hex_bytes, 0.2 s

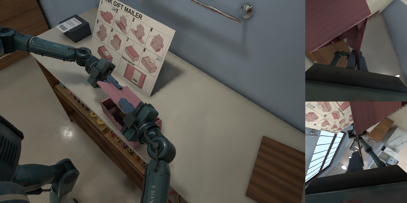R -93 561 411, -55 12 83, -56 68 -47, 0. L -133 637 530, 71 13 -70, 58 -68 45, 7. Base. Camera 771, 0 80 59, 100 0 0

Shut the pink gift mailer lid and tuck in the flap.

80791A8077FD7FD7DBFFF800800800800800800FFF800800800
